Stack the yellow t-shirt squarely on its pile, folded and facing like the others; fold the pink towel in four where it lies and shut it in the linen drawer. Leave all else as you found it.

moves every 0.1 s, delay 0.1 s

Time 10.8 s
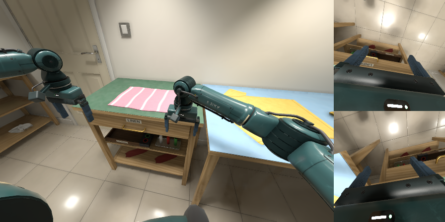C535 R514594341500600500402500520110e572552295 L410573339500600499402500520110e377516272 E512535

hold
E491500
E468500
E434500
E400501
E375501
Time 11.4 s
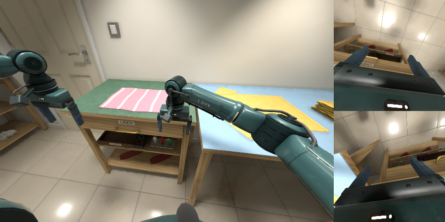C535 R496594342500600500400500505110e561552306 L394573324500600499400500505110e372516252 E503535

E362501
E364501
E381501
E412500
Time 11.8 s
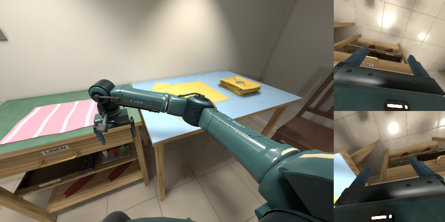C536 R442594327500600500410500457110e516552325 L360573262501600499410500457110e375516189 E475535

E448500
hold
hold
hold
